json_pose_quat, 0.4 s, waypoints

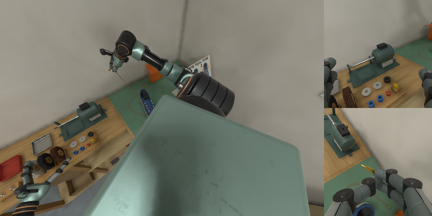R 594 -414 1242, 68 -1 -73, 45 -78 43, 0, tips 0 -1 145, 12 3 147, -12 4 146. L 589 133 1075, 62 -76 -19, -79 -58 -20, 126, tips 0 75 145, 12 -74 147, -12 -74 147. Base. Head -62 57. Camera 86 -63 1649, 25 -48 -84, -89 -46 0
{"right": {"position": [0.594, -0.414, 1.242], "rotation": [0.125, 0.880, 0.304, 0.343], "gripper": 0.000, "thumb": [0.000, -0.001, 0.145], "index": [0.012, 0.003, 0.147], "middle": [-0.012, 0.004, 0.146]}, "left": {"position": [0.589, 0.133, 1.075], "rotation": [0.212, 0.658, -0.403, 0.599], "gripper": 0.126, "thumb": [0.000, 0.075, 0.145], "index": [0.012, -0.074, 0.147], "middle": [-0.012, -0.074, 0.147]}, "base": [0.000, 0.000, 0.000], "head": [-1.089, 0.998]}

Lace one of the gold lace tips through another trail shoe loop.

{"right": {"position": [0.577, -0.385, 1.305], "rotation": [0.150, 0.834, 0.371, 0.379], "thumb": [0.000, 0.013, 0.137], "index": [0.012, -0.010, 0.140], "middle": [-0.012, -0.006, 0.141]}, "head": [-1.087, 0.999]}
